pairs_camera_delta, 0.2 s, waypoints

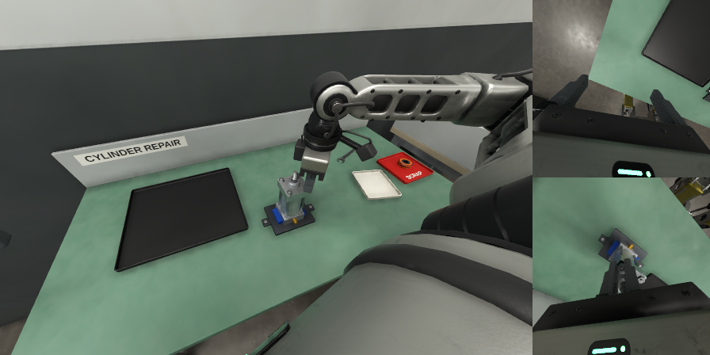R 105 17 434, 0 71 71, -33 67 -67, 12. L -409 104 212, 0 71 71, 84 -38 39, 110. Base. Head -33 45. Camera 476, 0 -71 -71

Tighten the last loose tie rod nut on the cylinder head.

R: position x=-1 y=+1 z=-1 rotation rx=+0.0 ry=+20.2 rz=+20.1 grip=-12 | L: position x=+1 y=+0 z=+1 | base forward=+0 left=+0 turn_left=+0.0 | head pan=+0.1 tilt=+0.0
